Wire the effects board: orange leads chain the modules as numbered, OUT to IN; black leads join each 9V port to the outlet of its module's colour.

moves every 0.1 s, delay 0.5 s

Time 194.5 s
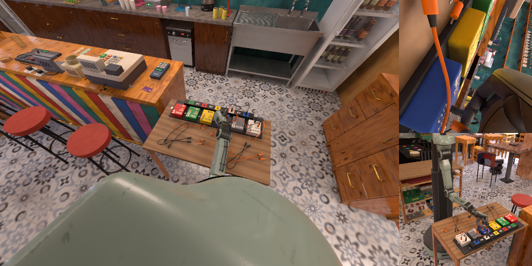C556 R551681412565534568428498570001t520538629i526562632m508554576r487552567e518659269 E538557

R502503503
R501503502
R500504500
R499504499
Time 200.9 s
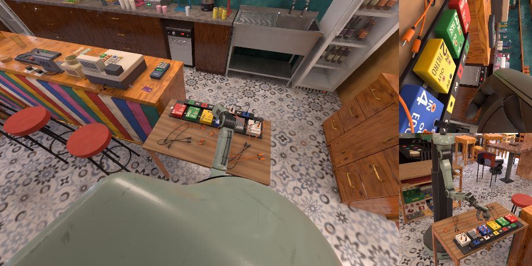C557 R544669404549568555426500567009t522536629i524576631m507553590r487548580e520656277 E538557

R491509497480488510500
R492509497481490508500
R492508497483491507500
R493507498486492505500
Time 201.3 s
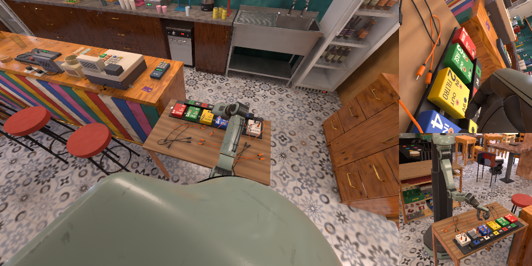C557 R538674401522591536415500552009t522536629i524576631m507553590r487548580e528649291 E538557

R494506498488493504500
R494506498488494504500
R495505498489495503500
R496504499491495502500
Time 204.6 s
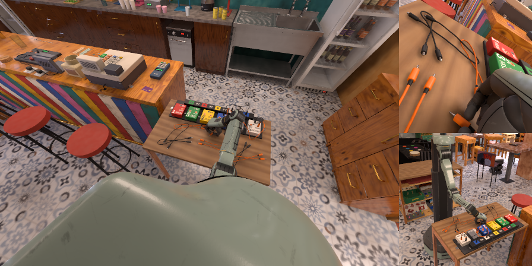C557 R526700383496600495415500552003t523540629i525572631m507553590r487548580e529647294 E538557

Rt501506497
Rt501507498i501494498m500500496r500500496
Rt500505499i501495499m500500496r500500497
Rm500500496r500500497
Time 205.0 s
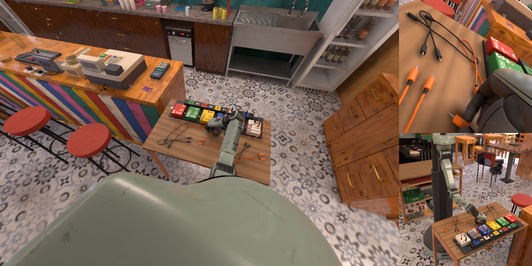C557 R526700383496600495415500553002t522540629i524569631m507553590r487548580e529648293 E538557

Rt500506498i501494498m500500496r500501497
Rm500500496r500501497
R500499500
R500495500t501507497i501493496m500500497r500501497
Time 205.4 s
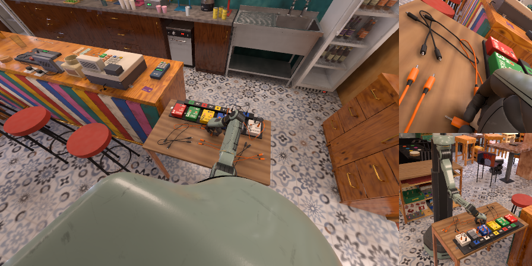C557 R526700383496600495415500553000t523542628i525568630m508553585r487548575e529648293 E538557

R501490500m500501497
R504482500502499499500
R510475501504499497500r499502498
R520471502509500493500
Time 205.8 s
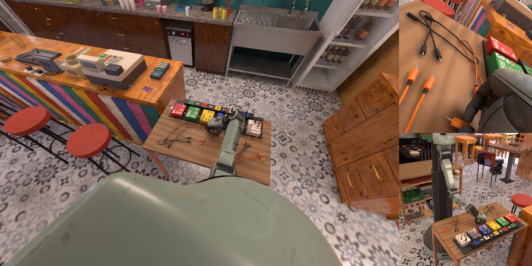C557 R526700383496600495415500553000t522542628i525567631m508553579r487549571e529648293 E538557

R531470504514500490500
R540472505517499488500
R545476506520498486500
R548479506521499485500
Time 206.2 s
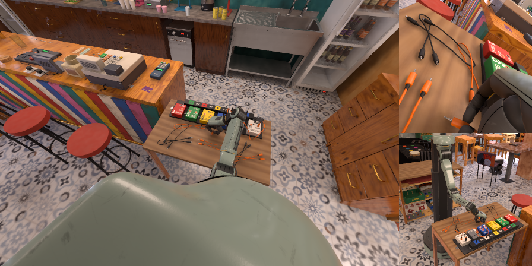C557 R527694384498600497415500552000t522543628i525567631m508554576r487550568e529648293 E538557

R549481506522499484500
R549482506523499484500
R549485506523500485500
R551487507523500485500
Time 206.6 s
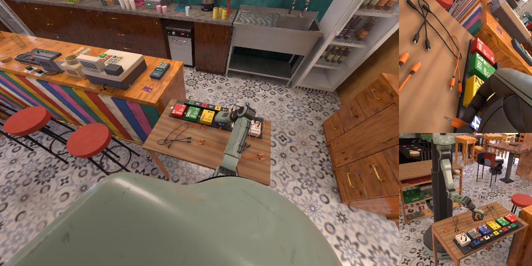C557 R543681387513597520414501552000t522543628i525567631m508554576r486552567e531649290 E538557

R551490508524500485500
R550494509524500486500
R545499507521500487500
R534502505516501490500
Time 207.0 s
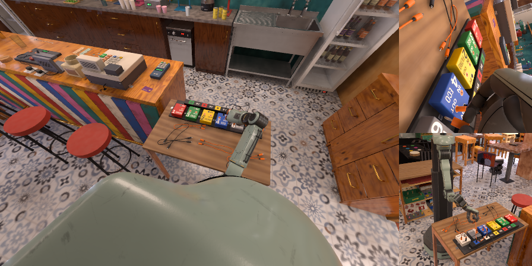C557 R565672391533579551414503551000t522543628i525567631m508554576r486552567e533652282 E538557

R521504503511501494500
R509503502
R501501501501500499500
hold
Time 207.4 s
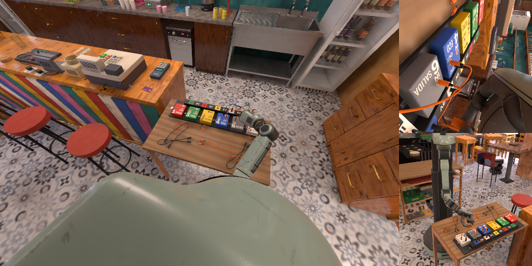C557 R588667396546549574414503552000t522543628i525567631m508554576r486552567e536654275 E538557

hold
hold
R501500499
R504502497501500501500
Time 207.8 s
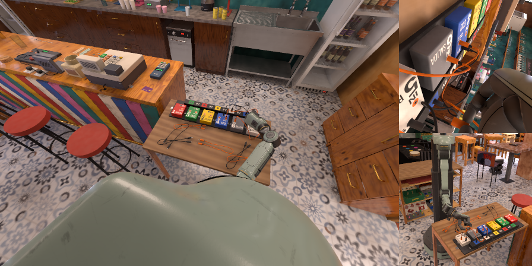C557 R596667397550535579415502553000t522543628i525567631m508554576r486552567e538654274 E538557

R507505496502500502500
R508512495502500502500
R506518496502500502500
R502522498
R500522500
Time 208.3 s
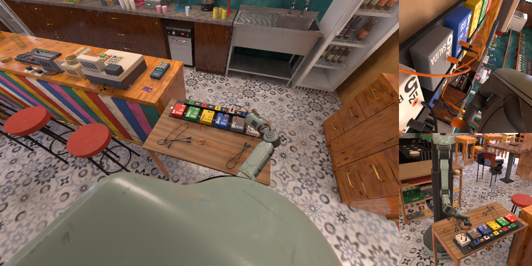C557 R596667397550534579415502553000t522543628i525567631m508554576r486552567e538654274 E538557

R497517502
R495511504
R494505504
R493502504
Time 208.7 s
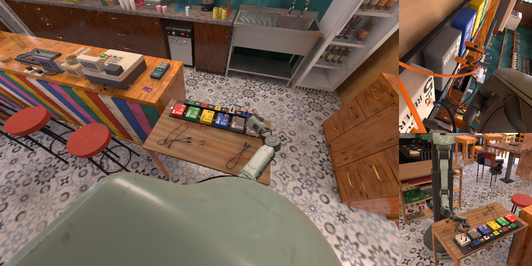C557 R599673395549534580415498553000t522543628i525567631m508554576r486552567e539654273 E538557

R495502503
R498503502
R500504500
R500503500
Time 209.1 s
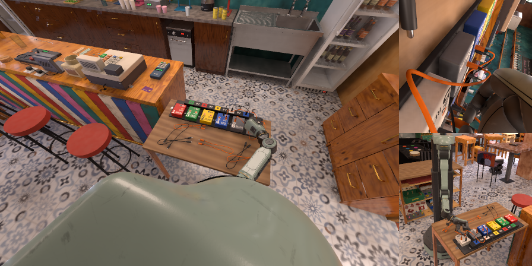C557 R598680396549533580415498553000t522543628i525567631m508554576r486552567e539654273 E538557

R500502500
hold
hold
Rt502513493i503486492m500500501r501499502
